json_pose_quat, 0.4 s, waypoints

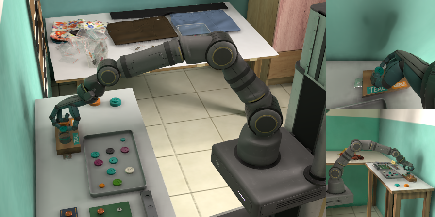R 643 -133 59, 32 35 -88, 74 -67 0, 12, tips 15 21 91, 15 54 92, 5 38 56. Base. Camera 758 931 847, -30 -76 -57, -93 37 0
{"arm": {"position": [0.643, -0.133, 0.059], "rotation": [0.098, -0.886, -0.394, -0.225], "gripper": 0.012, "thumb": [0.015, 0.021, 0.091], "index": [0.015, 0.054, 0.092], "middle": [0.005, 0.038, 0.056]}, "base": [0.000, 0.000, 0.000]}

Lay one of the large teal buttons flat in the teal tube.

{"arm": {"position": [0.643, -0.132, 0.052], "gripper": 0.009, "thumb": [0.015, 0.023, 0.090], "index": [0.015, 0.050, 0.090], "middle": [0.005, 0.038, 0.055]}}
